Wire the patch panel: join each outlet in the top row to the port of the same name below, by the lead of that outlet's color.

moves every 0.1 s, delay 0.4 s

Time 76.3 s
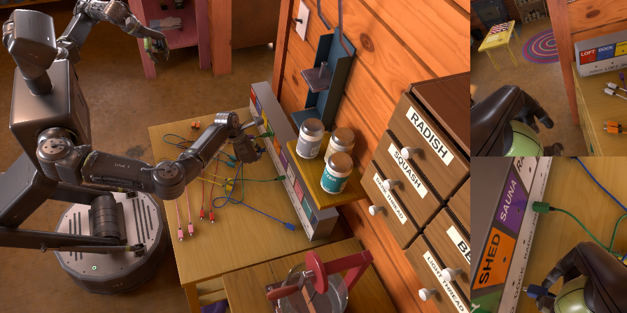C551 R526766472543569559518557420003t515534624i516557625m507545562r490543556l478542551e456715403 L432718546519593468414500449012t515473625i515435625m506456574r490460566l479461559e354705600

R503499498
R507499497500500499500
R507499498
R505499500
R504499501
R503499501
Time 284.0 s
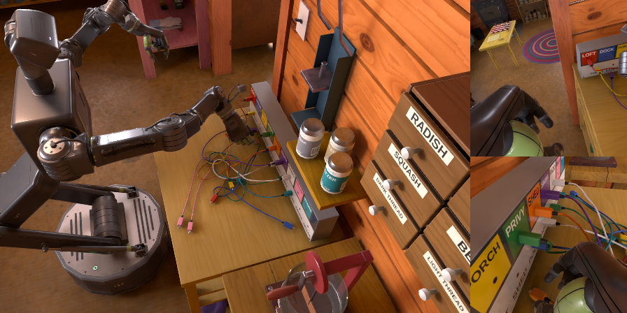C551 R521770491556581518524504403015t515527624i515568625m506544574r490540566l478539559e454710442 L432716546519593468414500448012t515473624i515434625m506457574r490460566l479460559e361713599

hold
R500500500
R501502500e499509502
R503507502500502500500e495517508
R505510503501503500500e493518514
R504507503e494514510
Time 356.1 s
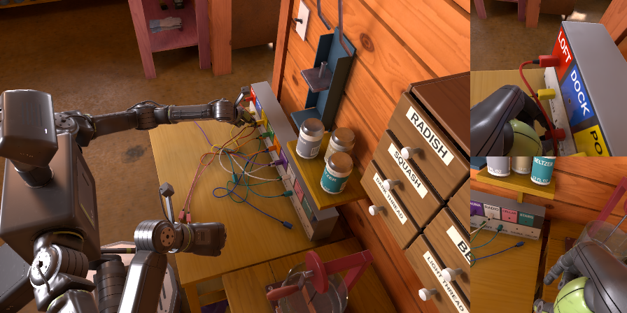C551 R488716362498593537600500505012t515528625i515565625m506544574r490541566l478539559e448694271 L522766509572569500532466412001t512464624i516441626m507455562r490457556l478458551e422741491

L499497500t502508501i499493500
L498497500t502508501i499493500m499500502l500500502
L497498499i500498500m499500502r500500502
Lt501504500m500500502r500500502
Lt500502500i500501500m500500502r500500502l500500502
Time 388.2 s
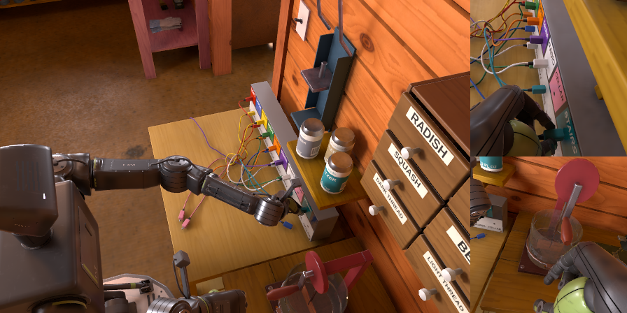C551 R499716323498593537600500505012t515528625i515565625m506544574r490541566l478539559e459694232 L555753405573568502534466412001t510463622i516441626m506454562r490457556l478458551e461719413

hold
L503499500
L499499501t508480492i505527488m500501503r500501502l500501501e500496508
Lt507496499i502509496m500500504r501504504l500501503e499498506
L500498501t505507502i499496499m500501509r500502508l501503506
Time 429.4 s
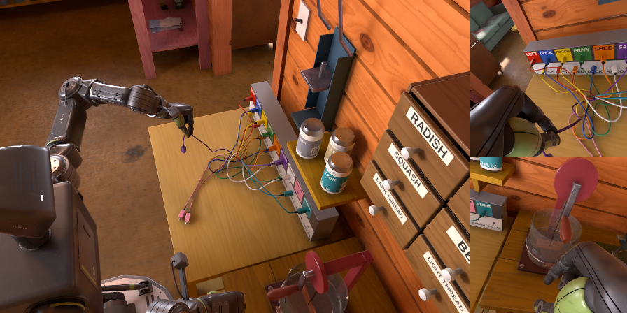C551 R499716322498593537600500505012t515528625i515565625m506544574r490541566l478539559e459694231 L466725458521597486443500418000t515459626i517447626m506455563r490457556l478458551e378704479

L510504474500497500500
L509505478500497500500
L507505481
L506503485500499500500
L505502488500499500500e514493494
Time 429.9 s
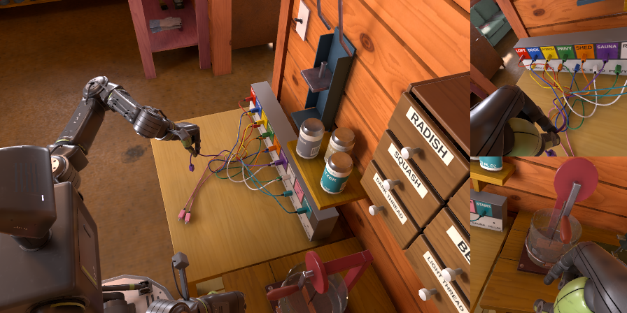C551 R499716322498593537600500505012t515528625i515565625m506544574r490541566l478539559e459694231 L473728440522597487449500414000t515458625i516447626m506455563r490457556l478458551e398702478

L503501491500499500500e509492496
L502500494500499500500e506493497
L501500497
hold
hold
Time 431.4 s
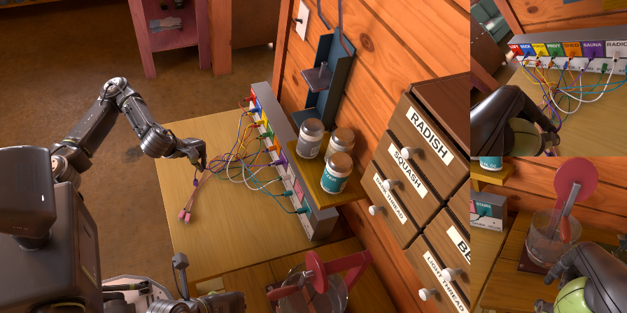C551 R499716322498593537600500505012t515528625i515565625m506544574r490541566l478539559e459694231 L478731429523597488453500412000t515458625i516447626m506455563r490457556l478458551e412699473

L512505485500497500500e519487489
L513507484500497500500e521489487
L514509483500496500500e523488484
L515511483500495500500e524488482
L515512484500495499500e523495483
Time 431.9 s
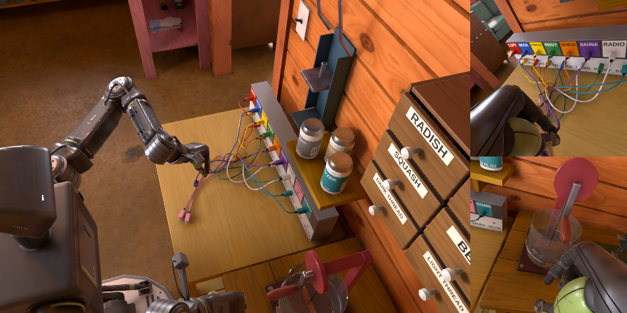C551 R499716322498593537600500505012t515528625i515565625m506544574r490541566l478539559e459694231 L481733425523597489456500410000t515458625i516447626m506455563r490457556l478458551e416697471

L514515487500495499500e522503484
L512518490500495500500
L507520497500494500500
L502522505500493500500
L497519513500492500500
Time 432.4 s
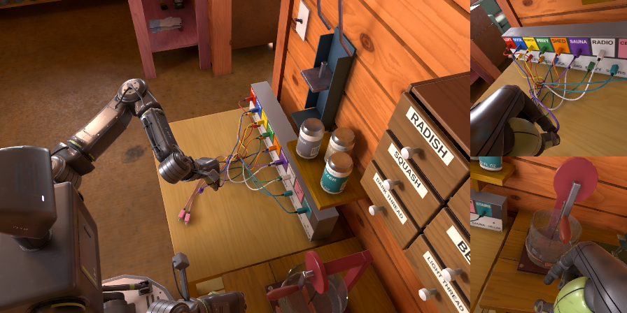C551 R499716322498593537600500505012t515528625i515565625m506544574r490541566l478539559e459694231 L490739416524597491463500407000t515458625i516447626m506455563r490457556l478458551e429691462

L493516518500492500500
L490514521500491499500
L490513522500490499500
L491512522500490500500e490505509
L491512521500489500500e491504508
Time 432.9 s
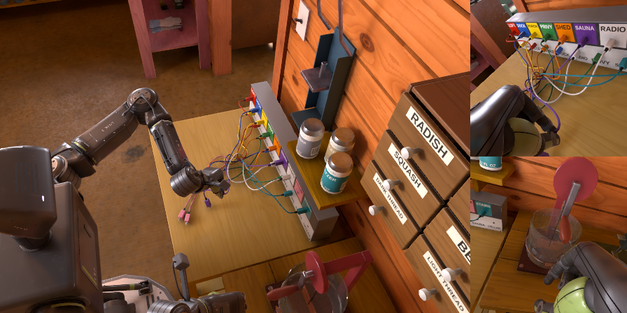C551 R499716322498593537600500505012t515528625i515565625m506544574r490541566l478539559e459694231 L492750418525597494476500403000t515458625i516447626m506455563r490457556l478458551e434697459

L492512521500489500500
L492513521500490500500
L491513521500490500500
L491512521500491500500
L493511518500492500500
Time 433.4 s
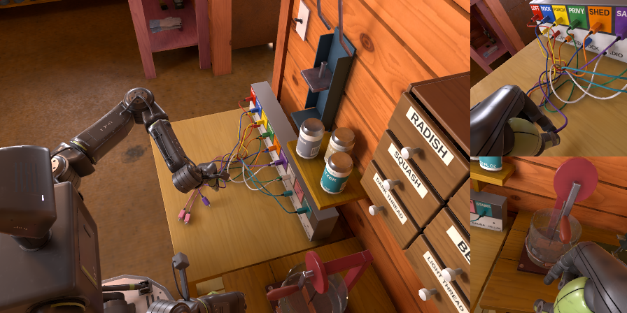C551 R499716322498593537600500505012t515528625i515565625m506544574r490541566l478539559e459694231 L488758429526596499495500400000t515458625i516447626m506455563r490457556l478458551e429701464

L495508513500494500500
L496506509500496500500
L497504507500497500500
L498502504
hold
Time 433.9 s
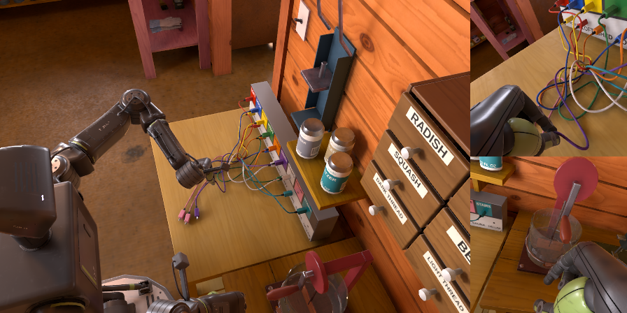C551 R499716322498593537600500505012t515528625i515565625m506544574r490541566l478539559e459694231 L484765440526597503512500401000t515458625i516447626m506455563r490457556l478458551e425706467

hold
hold
L500499500500503500500
L501500500500506499500
L501501501500510499500e493497504
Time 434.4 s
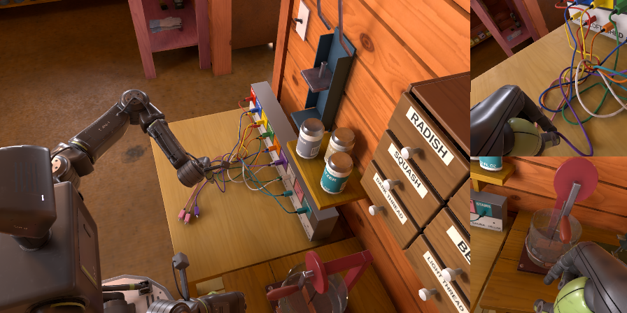C551 R499716322498593537600500505012t515528625i515565625m506544574r490541566l478539559e459694231 L483767443526597504515500401000t515458625i516447626m506455563r490457556l478458551e423707468

L501502501500513499500
L502502501500516499500
L502503500500518499500
L503502500499518498500
L504503501499518498500
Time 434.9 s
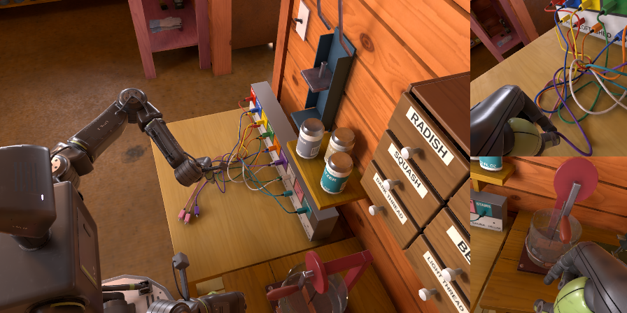C551 R499716322498593537600500505012t515528625i515565625m506544574r490541566l478539559e459694231 L484767443527596501504500400000t515458625i516447626m506455563r490457556l478458551e421706469

L504503501499519498500
Re499500500 L503503501499519498500e481498507
L502502501500515499500
L502500501500511499500
L501500500499507499500
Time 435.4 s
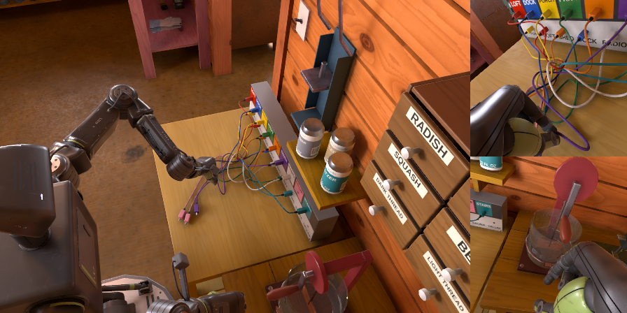C551 R499716322498593537600500505012t515528625i515565625m506544574r490541566l478539559e459693231 L486769443528596491471500404000t515458625i516447626m506455563r490457556l478458551e413707473

L500501501499505499500
L500500500
hold
hold
Lt501490496i502511496m500500501r500500501l500501501
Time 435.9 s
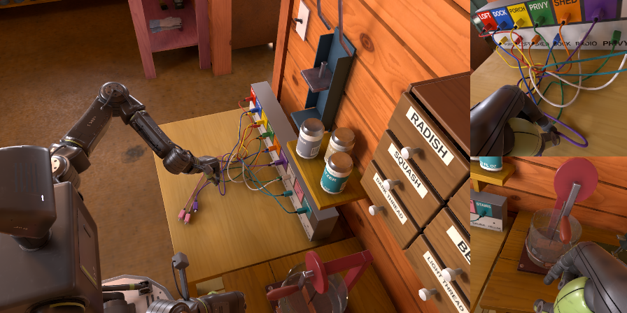C551 R499716322498593537600500505012t515528625i515565625m506544574r490541566l478539559e458693231 L487771443527595484450500413000t515458625i516447626m506455563r490457556l478458551e405706476

Lt500499499i500502499m500501505r500501502l501502502
Lt500510499i499491499m500501510r500501505l500501505
Lt500513499i499487500m500500508r500502505l501501505
Lt500513499i499486499m500500506
Lt500507500i499493500m500500502r500500502l500500502
Lt500502500m500500502r500500502l500500502
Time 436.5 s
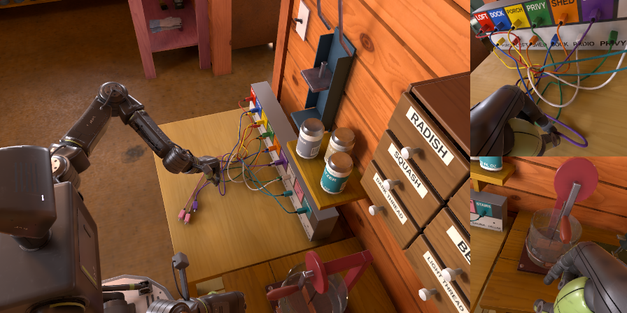C551 R499716322498593537600500505012t515528625i515565625m506544574r490541566l478539559e458693231 L487771443527595484448500414000t515459625i516447626m506456566r490457557l478459552e404706476

Lm500500501r500500502
Lr500500502
Li500501500r500500502l500500501
hold
Lr500501501l501501501
L500497500r500501501
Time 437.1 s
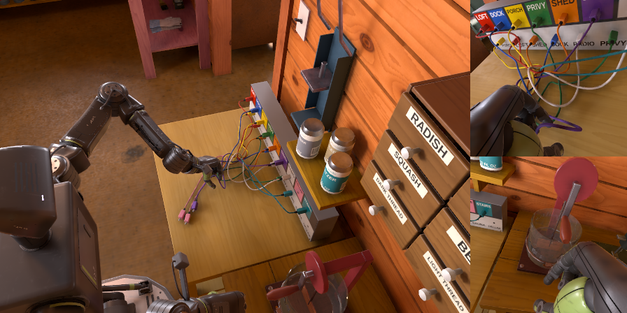C551 R499716322498593537600500505012t515528625i515565625m506544574r490541566l478539559e458693231 L488771443527595484449500414013t515472624i515434625m506456574r490459564l478460558e404706476

L499492500500501500500
L498487498500503499500
L497483497499506498500
L496481495497509496500
L495480493495513494500
L494483492495514494500
L495488494496512495500
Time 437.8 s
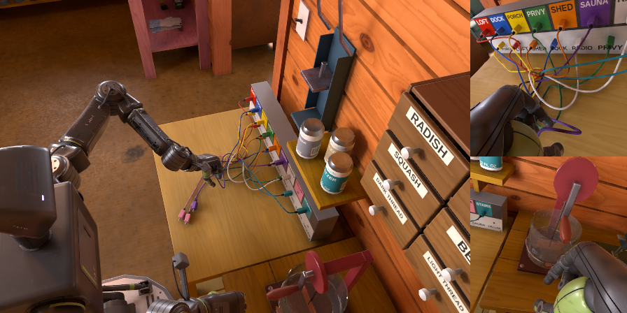C551 R499716322498593537600500505012t515528625i515565625m506544574r490541566l478539559e458693231 L487767442527595483446500416012t515472624i515434625m506456574r490460566l479461559e403706477

L497493496497508497500
hold
L500498500
hold
L500499500
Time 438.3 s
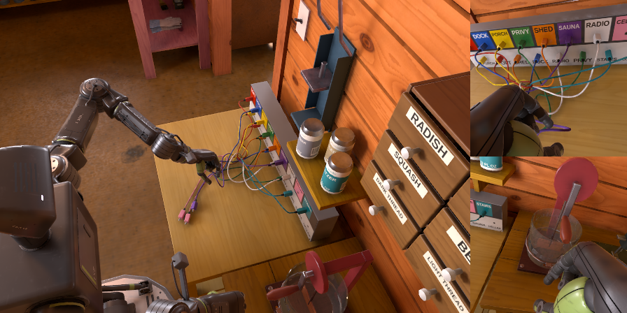C551 R499716322498593537600500505012t515528625i515565625m506544574r490541566l478539559e458693231 L485759439530590470429500430012t515472624i515434625m506456574r490460566l479461559e391705479

hold
hold
L500500500
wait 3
L498500499499503499500
L496500499499506499500
L494501500498509498500
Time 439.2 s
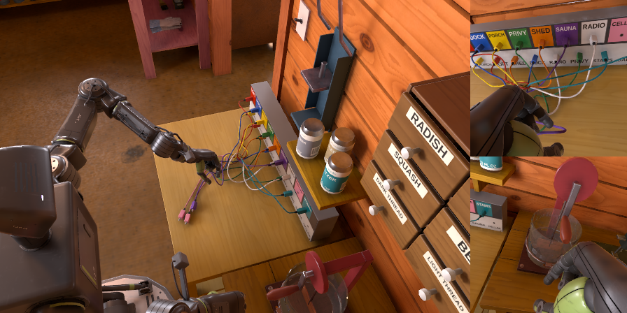C551 R499716322498593537600500505012t515528625i515565625m506544574r490541566l478539559e458693231 L485758438530590469428500431012t515472624i515434625m506456574r490460566l479461559e390705479

L493501499497511498500
L491502499496514498500
L490502499496517498500
L490501499496518498500
L490500499495518498500
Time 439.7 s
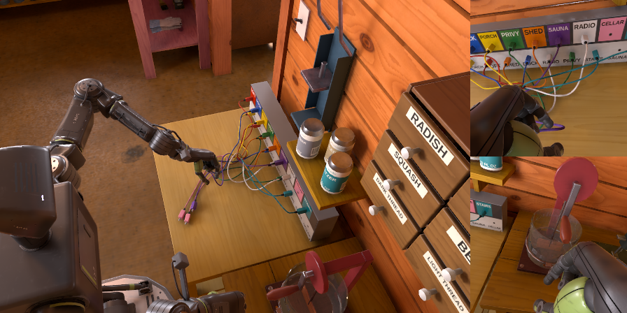C551 R499716322498593537600500505012t515528625i515565625m506544574r490541566l478539559e458693231 L483759438529589464421500438012t515472624i515434625m506456574r490460566l479461559e386706479

L490501499495518498500
L490501499496518498500
L491502499495518498500
L492503499495518499500
L492504498495518500500
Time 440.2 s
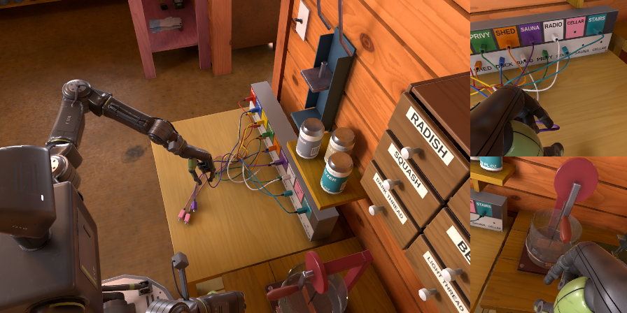C551 R499716322498593537600500505012t515528625i515565625m506544574r490541566l478539559e458693231 L478760437518584449406499466012t515472624i515434625m506456574r490460566l479461559e376707479

L492504498495518500500
L494504498496516499500
L496503498496514499500e512500502
L496503498497511500500
L497502499498507500500
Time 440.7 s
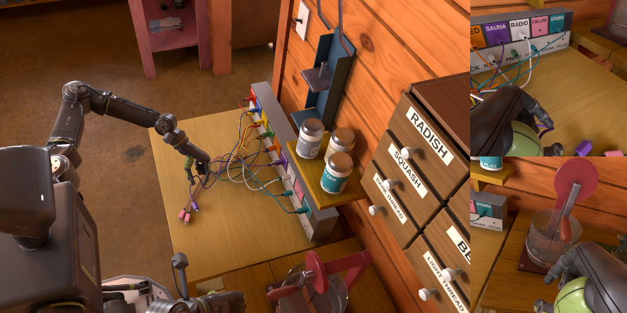C551 R499716322498593537600500505012t515528625i515565625m506544574r490541566l478539559e458693231 L472762436500579439400499499012t515472624i515434625m506456574r490460566l479461559e375708479

L498501499499504501500
hold
hold
hold
L499499500501497500500
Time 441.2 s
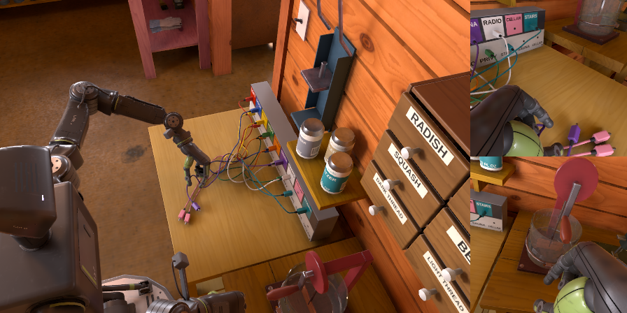C551 R499716322498593537600500505012t515528625i515565625m506544574r490541566l478539559e458694231 L470763435488576436402500519012t515472624i515434625m506456574r490460566l479461559e380709479

L497499499501493500500
L495499498501490499500
L493499498501488499500
L492498497502485500500
L492498497502482501500
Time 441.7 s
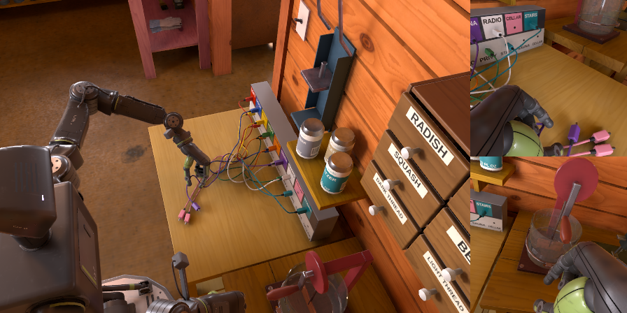C551 R499716322498593537600500505012t515528625i515565625m506544574r490541566l478539559e458693231 L470764435489576436401500517012t515472624i515434625m506456574r490460566l479461559e381709479

L492498496502481500500
L491498496502481500500
L491498496502482501500
L492499496501482501500
L493499496501481501500
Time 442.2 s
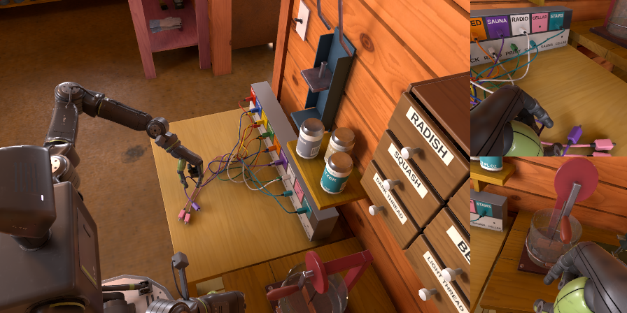C551 R499716322498593537600500505012t515528625i515565625m506544574r490541566l478539559e458693231 L467763434507578437401500489012t515472624i515434625m506456574r490460566l479461559e369709478

L493499496502481501500
L494498497502483501500
L495498498501486500500
L497498499501489500500
L498499499501492501500
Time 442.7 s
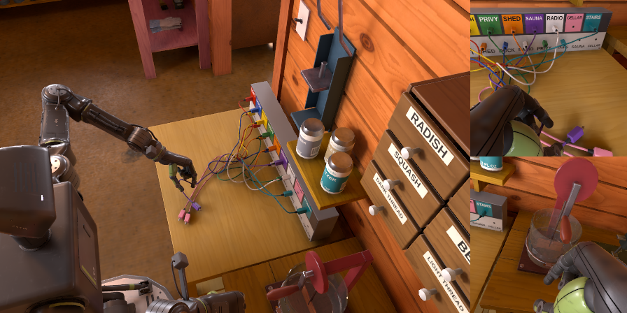C551 R499716322498593537600500505012t515528625i515565625m506544574r490541566l478539559e458693231 L463763432526580445410499456012t515472624i515434625m506456574r490460566l479461559e359709476

hold
L500500499500499500500
L500499500
hold
hold
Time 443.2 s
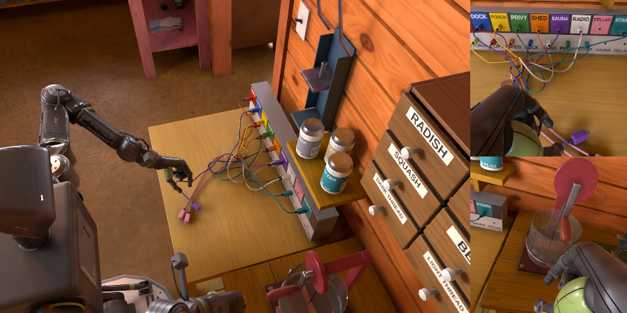C551 R499716322498593537600500505012t515528625i515565625m506544574r490541566l478539559e458693231 L461762431536581454422500438012t515472624i515434625m506456574r490460566l479461559e359709476

L503505496500497501500
L507510491501495501500
L510514488501493501500
L512515487501492501500e545499508
L511514486501492501500e546499505
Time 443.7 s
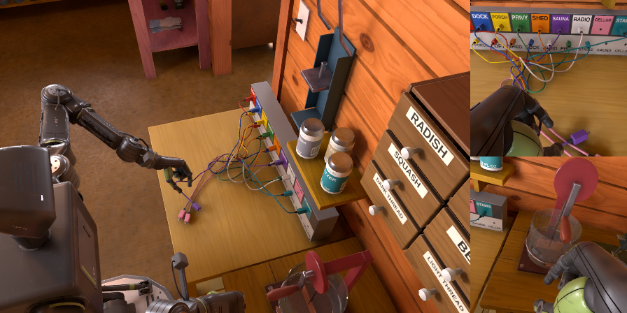C551 R499716322498593537600500505012t515528625i515565625m506544574r490541566l478539559e458693231 L461762431537581454422500437012t515472624i515434625m506456574r490460566l479461559e359709476

L508510488502493501500e541502501
L503506492501496501500
L501501497
hold
hold
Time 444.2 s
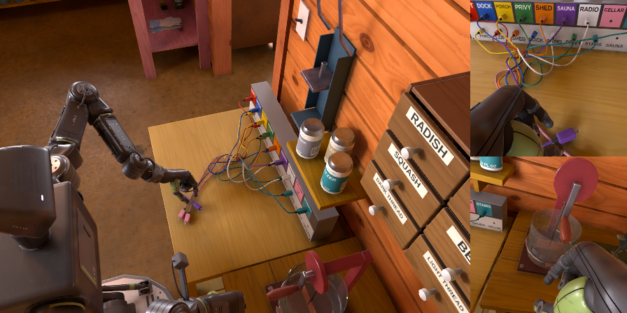C551 R499716322498593537600500505012t515528625i515565625m506544574r490541566l478539559e458693231 L467770425541582461431500427012t515472624i515434625m506456574r490460566l479461559e378709479

hold
hold
L501502500500496500500
L502504499499493499500
L503505497499492499500
L502505498499491499500
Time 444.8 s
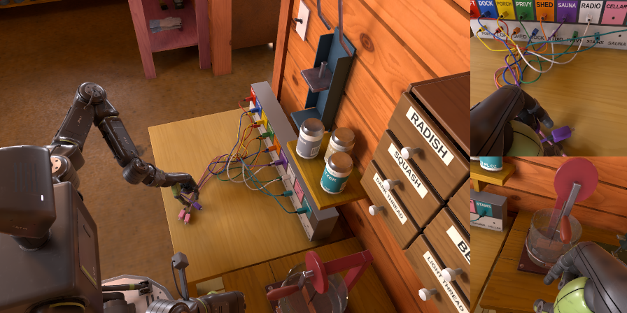C551 R499716322498593537600500505012t515528625i515565625m506544574r490541566l478539559e458693231 L467771424541583462433500426012t515472624i515434625m506456574r490460566l479461559e384710479

L502504498500491499500
L502504498500492499500
L502504498500494499500
L502503498499495499500
L501502499499496500500
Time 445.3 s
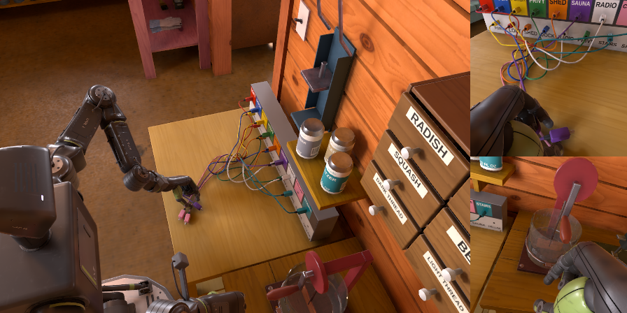C551 R499716322498593537600500505012t515528625i515565625m506544574r490541566l478539559e458693231 L468774423548582467444500417012t515472624i515434625m506456574r490460566l479461559e391712479

L500501500500498500500
L500500500
hold
hold
Lt500496500i500504500
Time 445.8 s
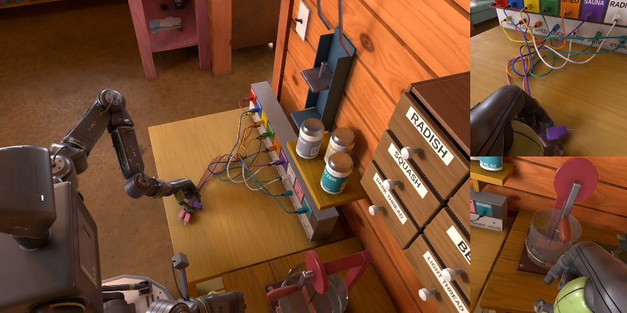C551 R499716322498593537600500505012t515528625i515565625m506544574r490541566l478539559e458693231 L470775422552581472452500412012t515472624i515434625m506456574r490460566l479461559e399715477

hold
Lt500496500i500504500
Lt500496500i501505500
Lt500496500
Lt500496500i500501500
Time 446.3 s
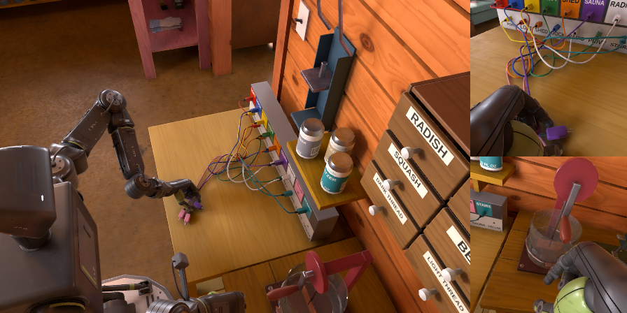C551 R499716322498593537600500505012t515528625i515565625m506544574r490541566l478539559e458693231 L470775422552581472452500412010t515470624i515436625m506456574r490460566l479461559e399715477

Lt500495499i500506498m500500499
Lt501490497i502512496m500500497r500500497l500500498
Lt501486495i503517495
Lt501486495m500500497r500500497l501500497
Lm500500497r500500497
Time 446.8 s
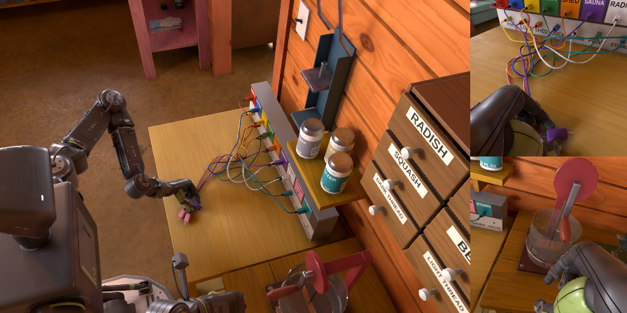C551 R499716322498593537600500505012t515528625i515565625m506544574r490541566l478539559e458693231 L470775422552581472452500412004t515466625i516438626m506456574r490460566l479461559e399715477

Lm500500497r500500497l501499497
Li502516494m500500497r500500497
hold
Lm500500497r500499497l500500498
hold
